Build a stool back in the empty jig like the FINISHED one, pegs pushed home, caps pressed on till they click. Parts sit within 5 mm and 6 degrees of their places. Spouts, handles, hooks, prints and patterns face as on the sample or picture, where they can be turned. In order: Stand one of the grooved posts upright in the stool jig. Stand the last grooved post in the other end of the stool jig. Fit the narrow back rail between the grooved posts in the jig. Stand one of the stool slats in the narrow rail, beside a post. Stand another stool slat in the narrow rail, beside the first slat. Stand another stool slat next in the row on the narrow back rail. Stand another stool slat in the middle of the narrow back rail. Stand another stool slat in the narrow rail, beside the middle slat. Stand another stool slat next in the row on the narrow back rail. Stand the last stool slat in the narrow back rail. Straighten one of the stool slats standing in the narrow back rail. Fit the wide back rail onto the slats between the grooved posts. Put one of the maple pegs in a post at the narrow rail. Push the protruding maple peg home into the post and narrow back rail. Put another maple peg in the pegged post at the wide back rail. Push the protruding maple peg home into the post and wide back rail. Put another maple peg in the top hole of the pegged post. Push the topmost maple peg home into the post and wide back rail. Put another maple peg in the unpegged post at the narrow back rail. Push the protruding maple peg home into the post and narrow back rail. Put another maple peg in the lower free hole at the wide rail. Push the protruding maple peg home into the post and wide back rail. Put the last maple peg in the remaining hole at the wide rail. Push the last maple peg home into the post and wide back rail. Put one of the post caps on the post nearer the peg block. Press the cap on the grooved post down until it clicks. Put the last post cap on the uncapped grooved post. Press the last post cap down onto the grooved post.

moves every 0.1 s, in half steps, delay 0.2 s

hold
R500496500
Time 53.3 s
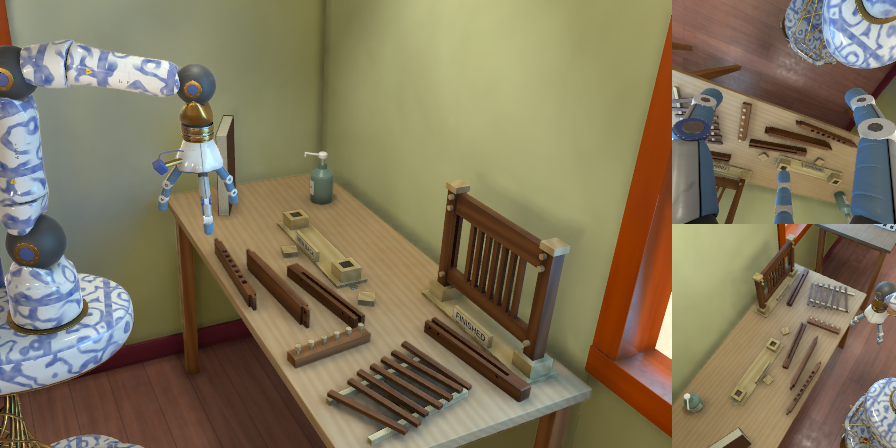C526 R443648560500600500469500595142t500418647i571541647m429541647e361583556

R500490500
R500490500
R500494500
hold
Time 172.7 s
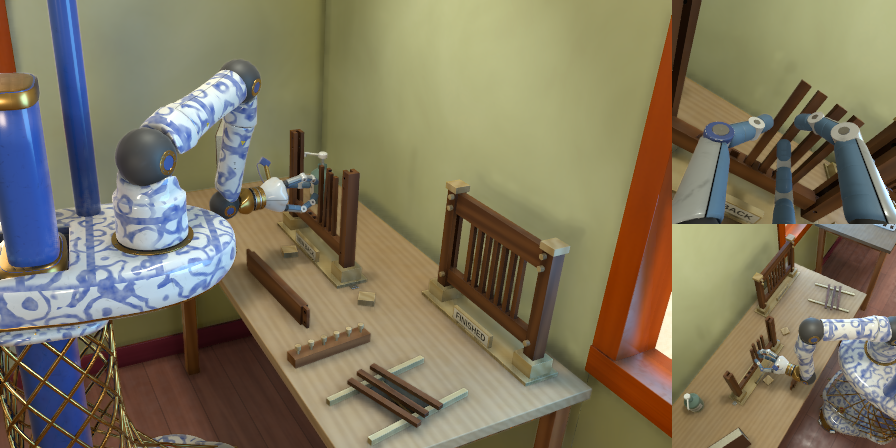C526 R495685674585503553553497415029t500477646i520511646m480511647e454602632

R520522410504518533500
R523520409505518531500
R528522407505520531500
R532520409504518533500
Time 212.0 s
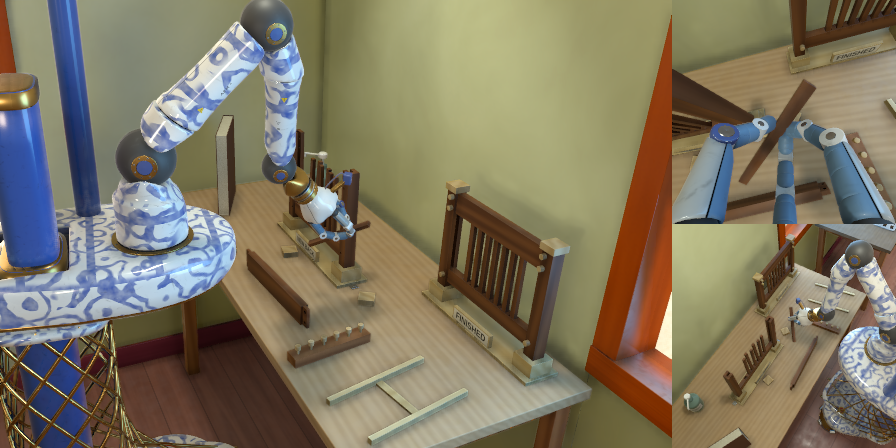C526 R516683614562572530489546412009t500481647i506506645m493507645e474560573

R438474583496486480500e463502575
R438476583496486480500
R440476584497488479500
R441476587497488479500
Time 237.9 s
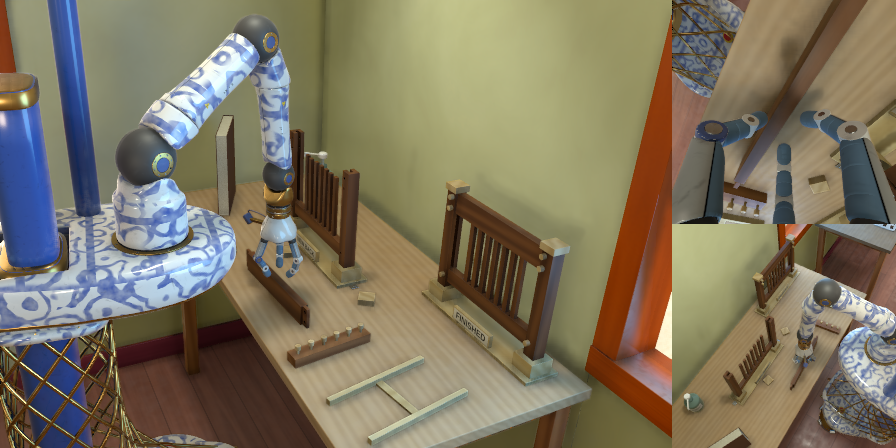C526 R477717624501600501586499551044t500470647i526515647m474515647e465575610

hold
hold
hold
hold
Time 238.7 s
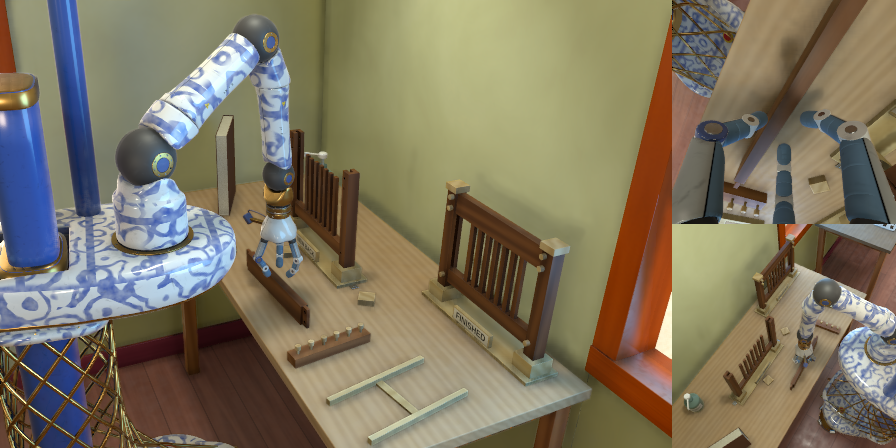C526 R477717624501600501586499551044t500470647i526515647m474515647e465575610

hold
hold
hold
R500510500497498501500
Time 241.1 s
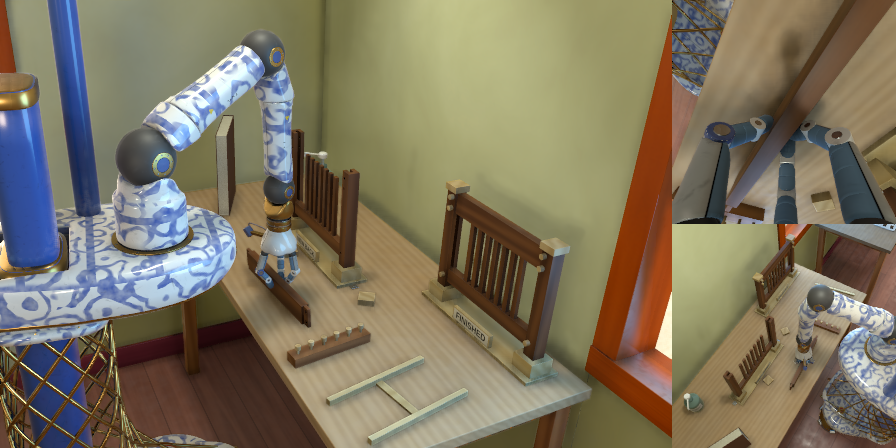C526 R477726624500600500586500551012t500479646i506509641m494509641e468583614

hold
hold
hold
R498484499
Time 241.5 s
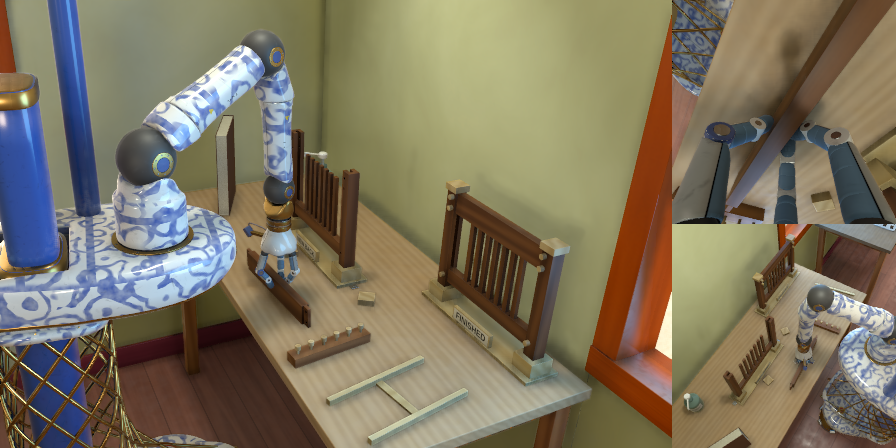C526 R477726624500600500586500551012t500479646i506509642m494509642e468583614

R500470500
R504456506500498500500
R507444517500494500500
R515434537500484500500
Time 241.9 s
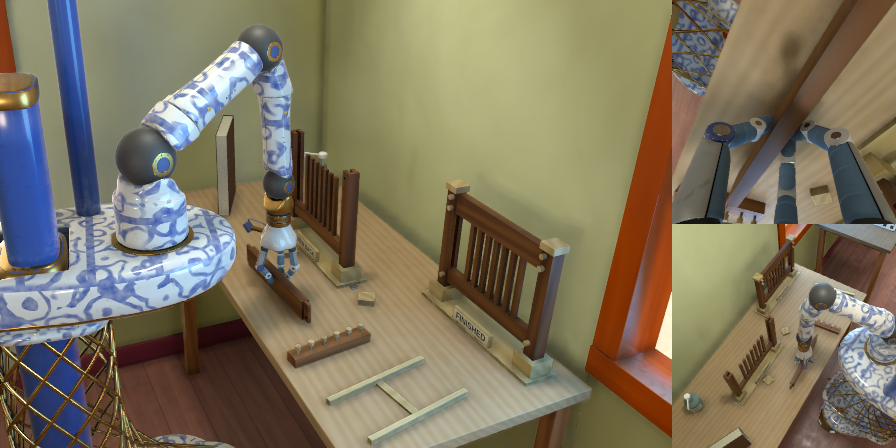C526 R477722624500600500586500551012t500479646i506509642m494509642e467580613

R523430556500478500500
R529426563500480500500
R527422563500484500500
R523418556
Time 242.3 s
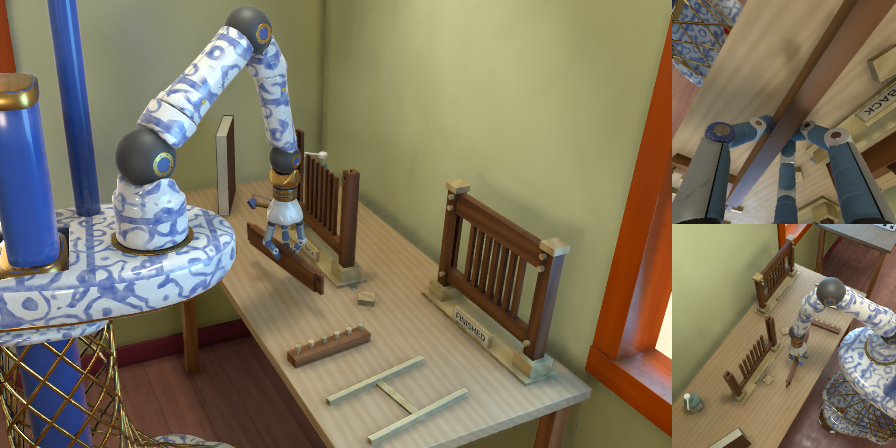C526 R481707634501600500579499562012t500479646i506509642m494509642e461570610

R521414553497500501500
R521412548497506501500
R520410546498510499500
R518408540496512498500
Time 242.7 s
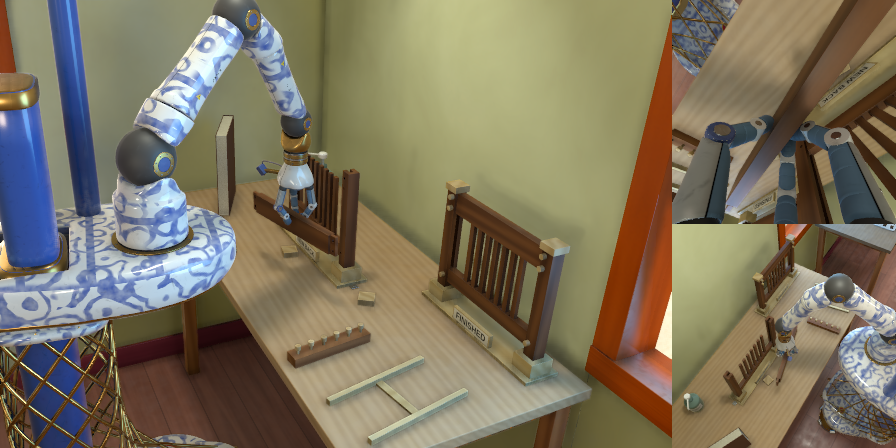C526 R486691644500600500576500565012t500479646i506509642m494509642e456563606

R515408541496514498500
R517410542496516500500
R520412546497516501500
R523416552500514500500
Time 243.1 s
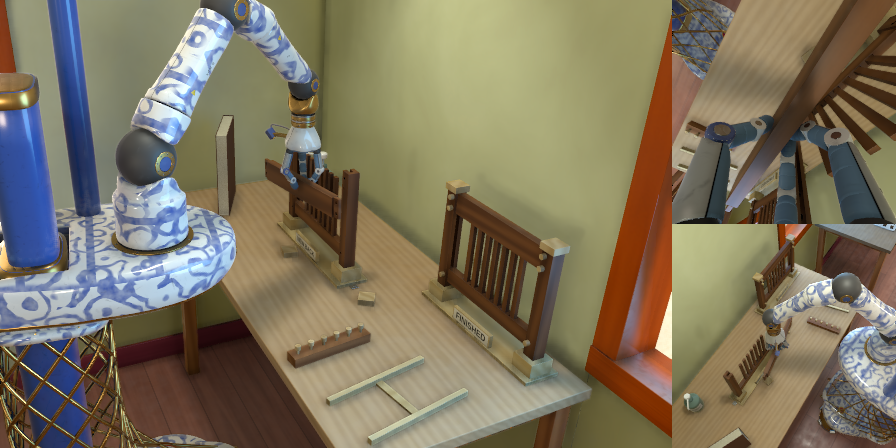C526 R490669655501600497582501557012t500479646i506509642m494509642e451558604

R526422560500512500500
R531434569503508504500
R534448575506504505500
R533466572506502505500
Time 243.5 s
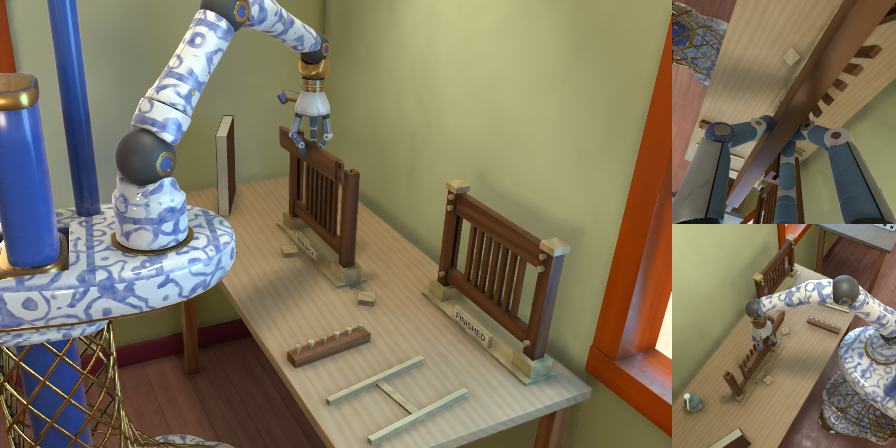C526 R495650667499600496587502549012t500479646i506509642m494509642e450560606

R529482563506500505500
R519500543507500504500
R511512519
hold
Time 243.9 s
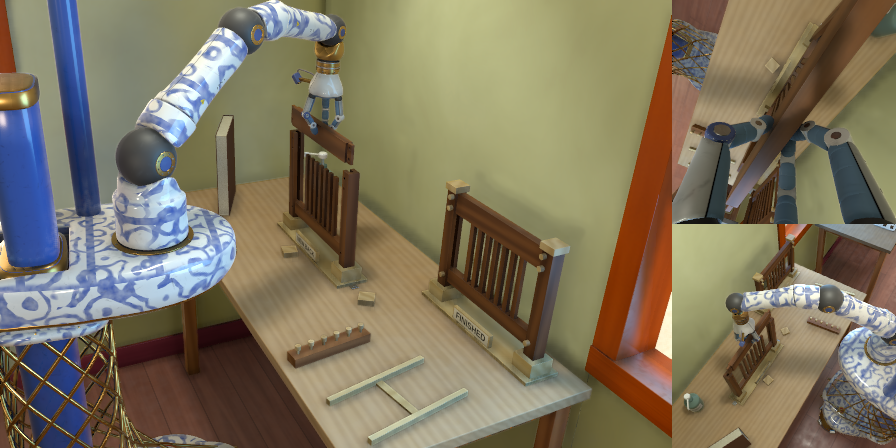C526 R501644680495600500588504548012t500479646i506509642m494509642e457572614

R502502501
hold
hold
R498498499
hold
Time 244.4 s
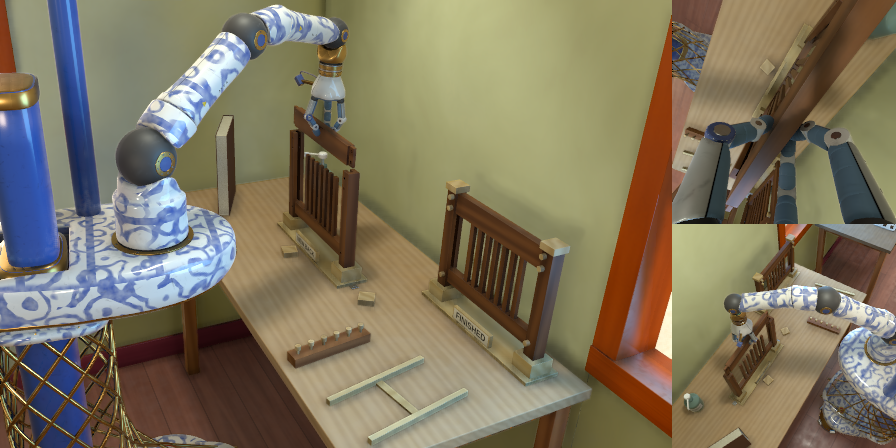C526 R503646683495600502588504548012t500479646i506509642m494509642e459575616

hold
hold
R500498500500502500500
hold
R501500498498502499500
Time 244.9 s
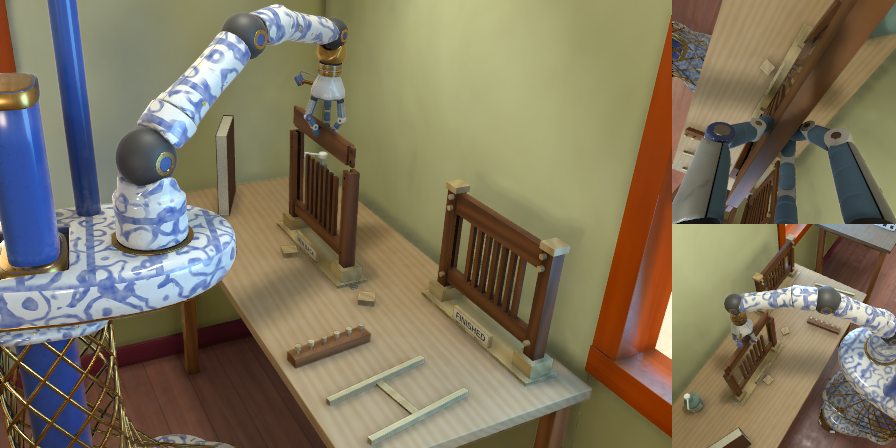C526 R503646683495600502588504547012t500479646i506509642m494509642e459575616

R499502497498504499500
hold
R500500500500504500500
R501504498
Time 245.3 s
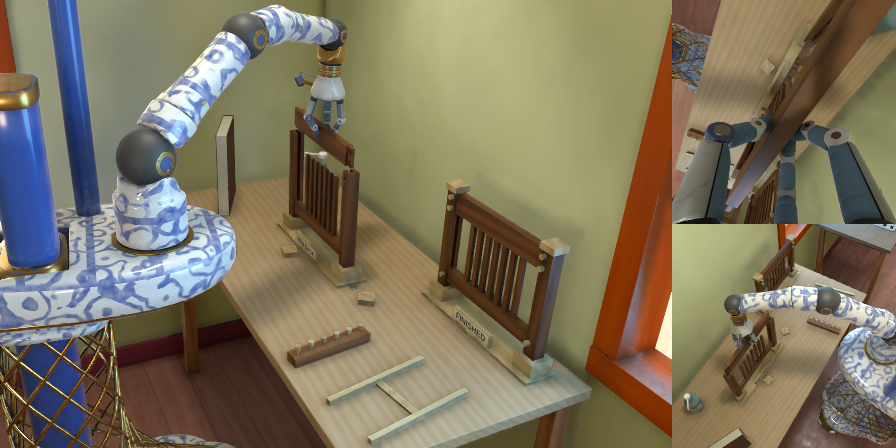C526 R503647683495600501589504545012t500479646i506509642m494509642e459575616

R501508498
R500510500
R500510500
R500506496
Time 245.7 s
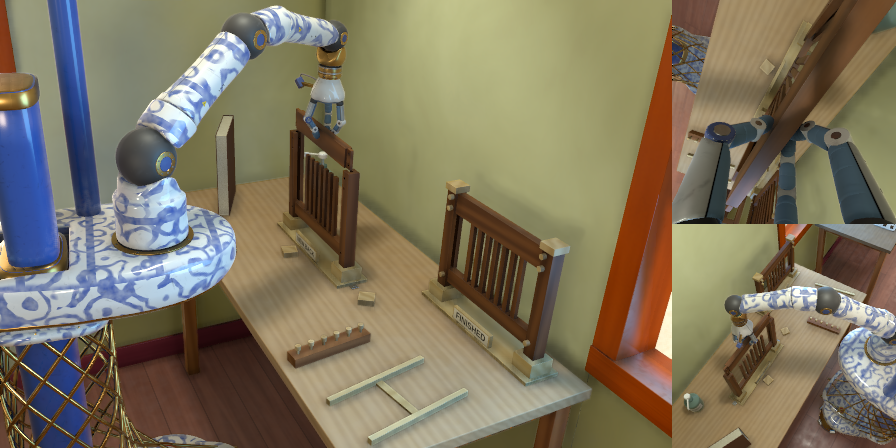C526 R503648682495600501590504544012t500479646i506509642m494509642e459575616

R503502490
hold
hold
hold
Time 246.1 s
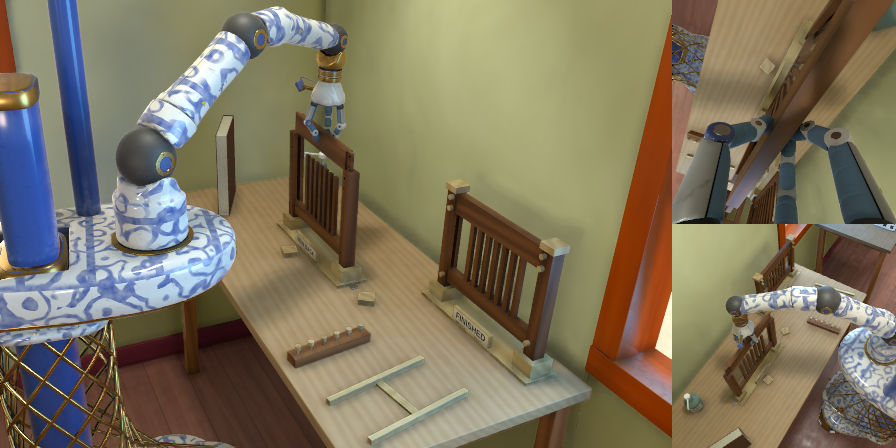C526 R503650681495600501590504544012t500479646i506509642m494509641e459575616

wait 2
R501500498
hold
R500502500
R500504500
R500508500
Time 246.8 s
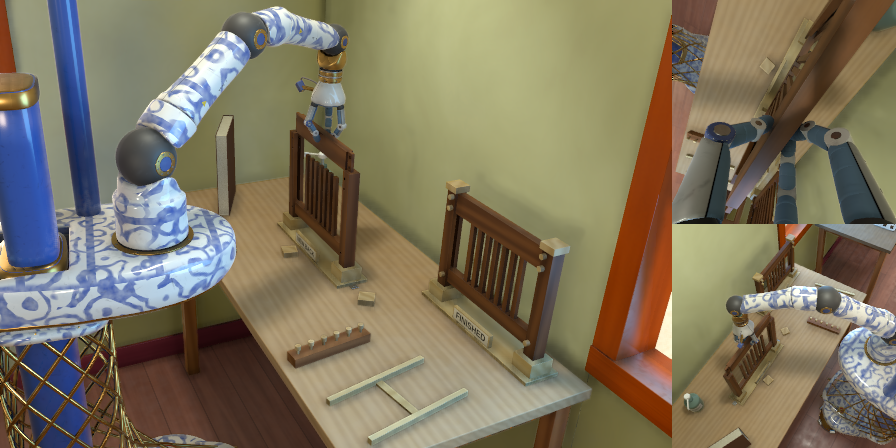C526 R503650681495600501590504544012t500479646i506509642m494509641e459575616

R500510500
hold
hold
hold
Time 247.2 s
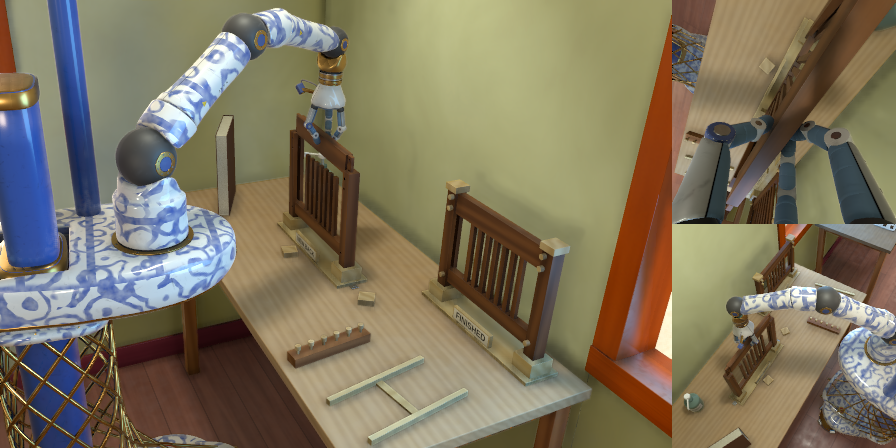C526 R503652682495600501590504544012t500479646i506509641m494509642e459575616

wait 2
R497506501496498498500
R496514503495498497500
R496522503m514486488
R496526503498500499500i486486488
